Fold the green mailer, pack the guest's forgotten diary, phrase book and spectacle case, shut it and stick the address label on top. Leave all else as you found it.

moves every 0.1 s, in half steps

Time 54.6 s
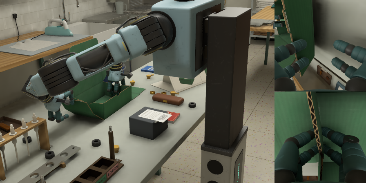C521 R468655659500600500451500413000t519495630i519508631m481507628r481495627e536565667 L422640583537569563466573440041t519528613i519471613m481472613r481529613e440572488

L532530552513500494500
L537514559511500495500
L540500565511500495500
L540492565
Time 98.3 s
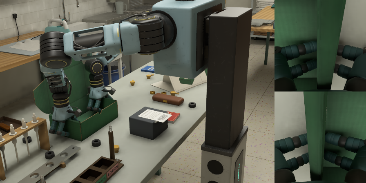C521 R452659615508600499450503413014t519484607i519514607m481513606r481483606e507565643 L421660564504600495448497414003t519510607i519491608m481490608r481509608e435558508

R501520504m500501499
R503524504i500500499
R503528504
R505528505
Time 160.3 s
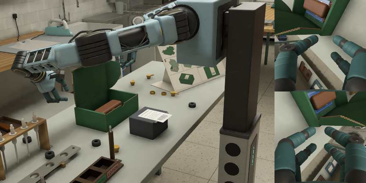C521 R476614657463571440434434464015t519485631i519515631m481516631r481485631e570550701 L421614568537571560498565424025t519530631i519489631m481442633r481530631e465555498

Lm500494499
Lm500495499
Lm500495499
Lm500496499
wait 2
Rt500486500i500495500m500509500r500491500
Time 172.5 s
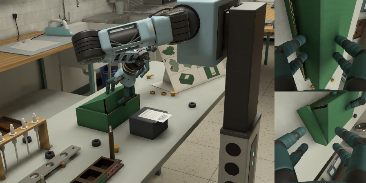C521 R491619641462571440433435465051t519467631i519534631m481533631r481467631e576550702 L471630596456586527426449544051t519534630i519467631m481466630r481534631e458559519

L500502498500500502500t500498500i500503500m500503500r500497500
Lt500497500i500504500m500504500r500495500
Lr500496500
Lt500498500m500503500r500497500
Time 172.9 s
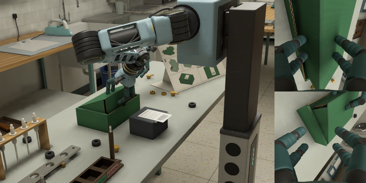C521 R491619641462571440433435465051t519467631i519534631m481533631r481467631e576550702 L471630596456586527427449545049t519533631i519468631m481467631r481533631e458559519

Lt500499500i500502500m500501500r500498500
Lt500500501i500501500r500499500
R500498498 Lm500500501r500499500
Li500500501r500501500
Lt500501500m500499500
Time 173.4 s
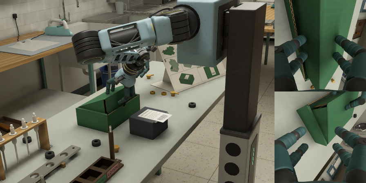C521 R491619641462571440433435465051t519467631i519534631m481533631r481467631e576550702 L472630596456586527427449544051t519534631i519467631m481466631r481534631e458559519

R500500498
hold
Lt500499500i500501500m500501500r500499500
Lt500496500i500506499m500505500r500495500
L500504498495500491500t500495499i500508498m500508499r500492499
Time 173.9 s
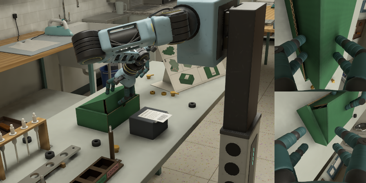C521 R491619641462571440433435465051t519467631i519534631m481533631r481467631e576550702 L471630596456586526427449545051t519534631i519467631m481466631r481534631e458559519

L503510492487502476500i500507499m500507499r500493499
L505514491478502463500t500498499i500504499m500504499r500496499e498482500
L507516491473502454500i500501500m500501500r500498500e495476505
L507514493472500452500t500501500i500499500m500498500r500499500e496484518
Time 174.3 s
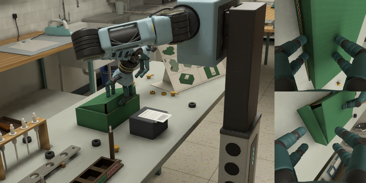C521 R491619641462571440433435465051t519467631i519534631m481533631r481467631e576550702 L472632595472594517420467550047t519533630i519469631m481469630r481533631e458557519

L507514495470500450500r500500501
L504514497473500454500t500499500i500499500m500499500r500498500
L502514498477500461500r500498500
L502514498484500470500t500501501i500498501m500498501r500499500
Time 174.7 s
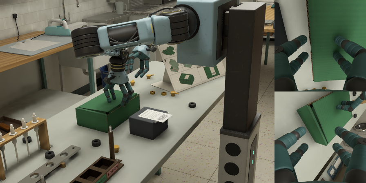C521 R490619641462571440433435465051t519467631i519534631m481533631r481467631e576550702 L473635594499600501415498553048t519532631i519469631m481468631r481534631e457556523

L502512498488500482500i500498500
L502508498495500491500
Li500499500
hold
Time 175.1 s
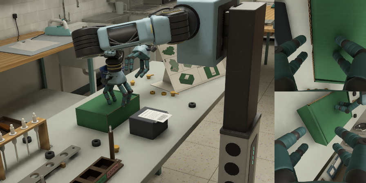C521 R491619641462571440433435465051t519467631i519534631m481533631r481467631e576550702 L473636594507600496415508552051t519534631i519467631m481466631r481534631e457557525

L500500498
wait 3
Lt499500500
hold
L502500498500500502500
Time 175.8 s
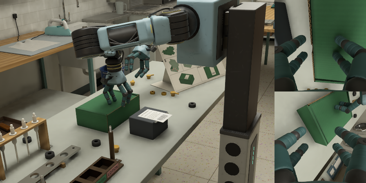C521 R490619641462571440433435465051t519467631i519534631m481533631r481467631e576550702 L473636594507600496415508552051t518533631i519466631m481466631r481533631e457557525

L504502499502500502500
L504504499
L502506498500500500500
hold
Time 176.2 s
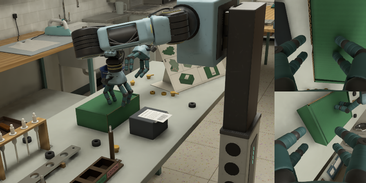C521 R490619641462571440433435465051t519467631i519534631m481533631r481467631e576550702 L474636594505600497415506552051t518533631i519466631m481466631r481533631e457557524

L502506498498500498500t501501500
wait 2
Lt500501500
Lt500498500i500502500m500503500r500498500
R512500469501496504500 L500490496498498498500t500495500i500505500m500505500r500495500
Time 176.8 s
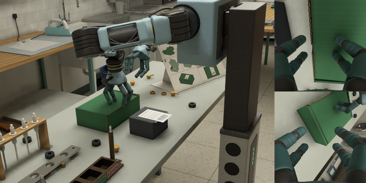C521 R491619641462571440433435465051t519467631i519534631m481533631r481467631e576550702 L474636594506600496415507552050t519533631i519467631m481466631r481533631e457557525

R525504427505490511500 L499470494499496496500m500505500
R538506390506484515500 L494452485501484492500t500495500i500505500m500506500r500495500
R544506372506482517500 L489446474504470486500t500495500i500505500m500506500r500495500
R547504369506480517500 L483452460506452481500t500495500i500505500m500506500r500495500
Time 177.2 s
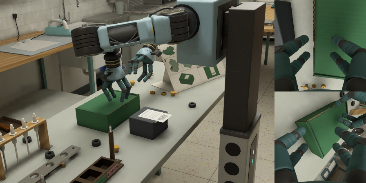C521 R495621626462570440441431458051t519467631i519534631m481533631r481467631e571548701 L473630593510599497411510545039t519527631i519472631m481472632r481528631e458555520

R547506369506480517500 L476458451507438475500t500495500i500505500m500506499r500495500
R546506371506480517500e458570485 L471464444507428473500t500495500i500505500m500506500r500495500
R544506372506482517500e460596479 L471464442508424471500t500495500i500505500m500506500r500495500
R541504380506484519500e459598471 L473466442508424469500t500495500i500505500m500505500r500495500
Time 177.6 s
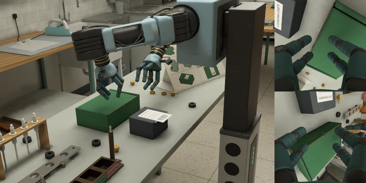C521 R503622604463569438453428448051t519467631i519534631m481533631r481467631e562556698 L468623584524597509403523508027t519521631i519478631m481479631r481522631e462553504

R538504390504486517500 L473464442508424469500t500495500i500505500m500506500r500495500
R529504411502488514500 L473466442508424469500t500495500i500505500m500506500r500495500
R522504438503492510500 L471466440508424471500t500495500i500505500m500505500r500496500
R514502468 L473466442508424469500t500495500i500505500m500506500r500496500
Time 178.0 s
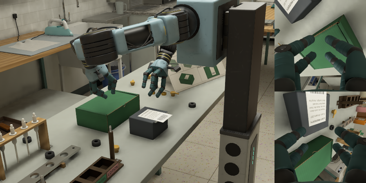C521 R508623587461567437464426443051t519467631i519534631m481533631r481467631e555569692 L463617574533590528415541467016t519515631i519483631m481485631r481517631e471552488

R508500487 L475466442508424469500t500495500i500505500m500506500r500496500
L475466442508424469500t500495500i500505500m500506500r500496500
L477466443506426470500t500495500i500505500m500506500r500496500
L481472457505444476500t500495500i500505500m500506500r500496500
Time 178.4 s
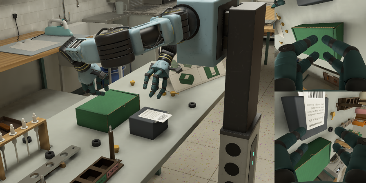C521 R509623585461567437465426443051t519467631i519534631m481533631r481467631e554571691 L458611564532582547448557436005t519509631i519489631m481491631r481513631e483550476

L491484477504468486500t500495500i500505500r500496500
Li500505500r500496500
Li500505500r500496500
Lr500495500
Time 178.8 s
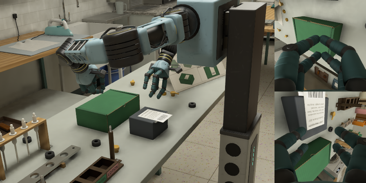C521 R509623585461567437465426443051t519467631i519534631m481533631r481467631e554571691 L456609561530579553461561431000t519506631i519492632m481495632r481509631e487549474

Li500502499m500502499r500497500
Lt500495498i500507497m500507497r500495498
Lm500506497
R506500501 Lm500506497
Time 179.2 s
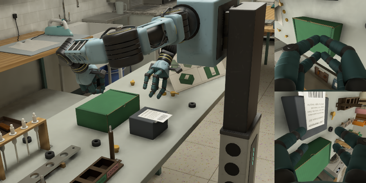C521 R509623585461567437465426443051t519467631i519534631m481533631r481467631e554571691 L457609561530579553461561431000t519505631i519493632m481495631r481508631e487549474

hold
hold
hold
Lr500495498
Lt500496498i500506497 B494499499
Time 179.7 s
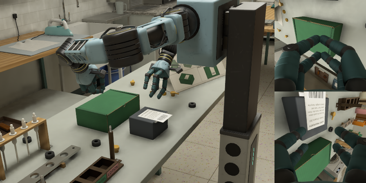C521 R509623585461567437465426443051t519467631i519534631m481533631r481467631e555571691 L457609561530580553461561431000t519505631i519493632m481495631r481508631e487549474

B480498496
Lt500497498r500496498 B465497492
L517494496500500502500 B455496490
B454496490
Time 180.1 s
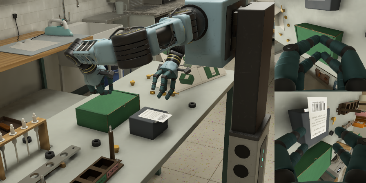C521 R520623581460567438464426444051t519467631i519534631m481533631r481467631e568571687 L467609559531580552459561432000t519505631i519493631m481496631r481508631e497549470

Li500505498 B463497492
B479498496
Lt500497499m500504498
L483506510
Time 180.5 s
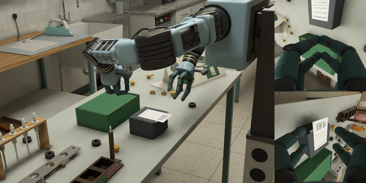C521 R532623577458567438463426444051t519467631i519534631m481533631r481467631e579571682 L479608555531580552458560432000t519506631i519493631m481496631r481508631e504549467

Lr500496498
hold
Li500504498
Lt500498498
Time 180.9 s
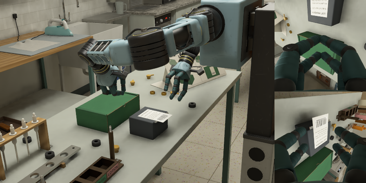C521 R530623578459567438463426444051t519467631i519534631m481533631r481467631e579571682 L477609556531580552458560432000t519506631i519493631m481495631r481508631e504549467

hold
hold
Li500504498
Lr500497498
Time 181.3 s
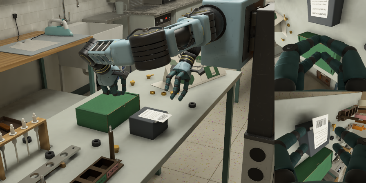C521 R530623578459567438463426444051t519467631i519534631m481533631r481467631e579571682 L476609556532580552458560432000t519506630i519493631m481496631r481508631e504549467

hold
hold
R510524485489500509500t500507500i500493500m500493500r500507500
R516548470476500515500t500512500i500488500m500488500r500512500
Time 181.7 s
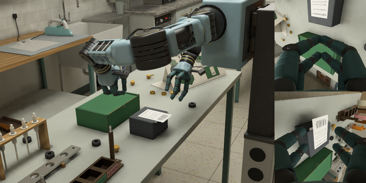C521 R530624577458566437464425445049t519468631i519533631m481533631r481468631e580572682 L477609555531580552458560432000t519506630i519493631m481496631r481509630e504549467

R521566458469500520500t500512500i500488500m500488500r500512500 Li500503498
R523566459469500520500t500504499i500495499m500494499r500506499 Lm500503498
R517556462476500517500t500512496i500482495m500481494r500518494
R508544465482500512500t500504499i500495499m500494499r500506499
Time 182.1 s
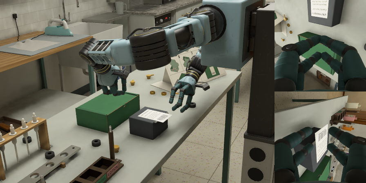C521 R533634570452549427473413459026t519479630i519521630m481520630r481480630e591589677 L477609556531580552458560432000t519506630i519493630m481496630r481509630e504549467

R496530467t500511497i500485496m500485495r500515495
R490524470494500503500t500496502i500505502m500506502r500494502
R485518472496500503500
R485518476r500491503
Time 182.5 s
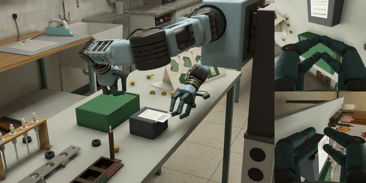C521 R531639564450543425476410464017t519483630i519516630m481515630r481485629e592595671 L477609556531580552458560432000t519506630i519493630m481496630r481509630e504549467

R492512483
hold
hold
hold
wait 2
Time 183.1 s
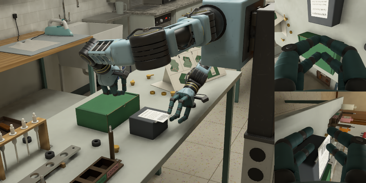C521 R529640562450543425477409464024t519480631i519520631m481520631r481480631e592597669 L477609556531580552458560432000t519506630i519493630m481496630r481509630e504549467

hold
R502500502
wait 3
R502498500t500505500i500496500m500496500r500504500
Lt500498500
Rt500505500i500496500r500505500
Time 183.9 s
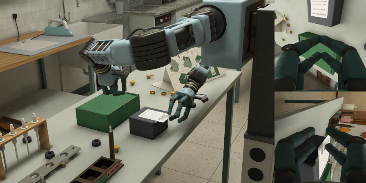C521 R529640562450543425477410464017t519484631i519517631m481517631r481483631e591597669 L477609556531580552458560432000t519506630i519493630m481496630r481509630e504549467

Rt500505500i500496500m500496500r500505500
Rt500505500i500496500m500496500r500504500 Lt500498499
Rt500505500i500496500m500496500r500504500
Rt500505500i500496500m500496500r500505500
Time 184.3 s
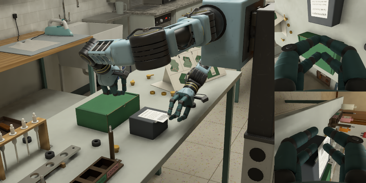C521 R529640562450543425477409464007t519490631i519513631m481513631r481488631e591597669 L477609556531580552458560432000t519506630i519493630m481496630r481509630e504549467

Rt500505500i500496500m500496500
Rt500505500i500496500m500496500r500505500
Rt500504500i500496500m500496500r500505500
Ri500496500m500496500r500505500
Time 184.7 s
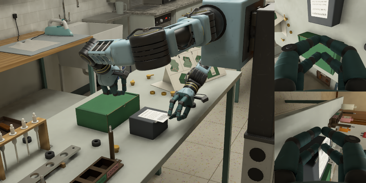C521 R529640562450543425477409464000t519495631i519509631m481509631r481493631e591597669 L477609556531580552458560432000t519506630i519493630m481496630r481509630e504549467

Ri500496500m500498500
Ri500497500m500501500r500499500
Rt500504498i500495498m500495498r500505498
R502500500
